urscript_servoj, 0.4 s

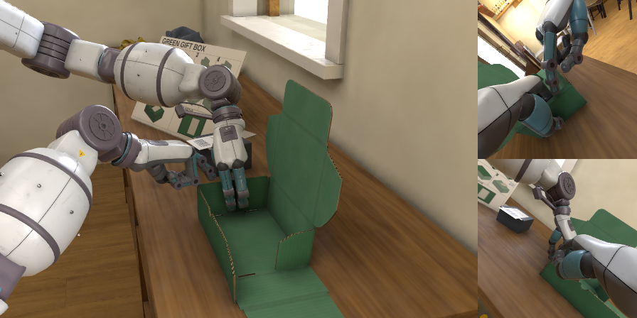R joints 28 18 -45 120 -11 -68 38, 576 60 78, 30 8 -95, 92 25 31, 0, tips 44 96 117, 40 135 150, 7 50 80. L joints 66 38 -64 85 93 -60 -70, 691 98 36, 11 -7 -99, 13 99 -5, 6, tips 22 -46 152, 30 -73 154, 6 -72 153. Torso joints 514. Base. Camera 407 -845 535, 28 88 -38, 95 -30 -1
servoj([0.4849, 0.3162, -0.7849, 2.1011, -0.1981, -1.1906, 0.6568]) # right
rq_move(255) # right
set_thumb([0.044, 0.096, 0.117]) # right
set_index([0.040, 0.135, 0.150]) # right
set_middle([0.007, 0.050, 0.080]) # right
servoj([1.1538, 0.6705, -1.1124, 1.4790, 1.6231, -1.0526, -1.2222]) # left
rq_move(243) # left
set_thumb([0.022, -0.046, 0.152]) # left
set_index([0.030, -0.073, 0.154]) # left
set_middle([0.006, -0.072, 0.153]) # left
set_torso([0.514])
set_base([0.000, 0.000, 0.0000])

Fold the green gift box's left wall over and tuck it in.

servoj([0.4784, 0.3271, -0.7789, 2.1077, -0.1930, -1.1859, 0.6569]) # right
set_index([0.039, 0.135, 0.150]) # right
servoj([1.1544, 0.6701, -1.1128, 1.4798, 1.6232, -1.0535, -1.2220]) # left
rq_move(255) # left
set_thumb([0.021, -0.050, 0.151]) # left
set_index([0.030, -0.068, 0.153]) # left
set_middle([0.006, -0.071, 0.153]) # left
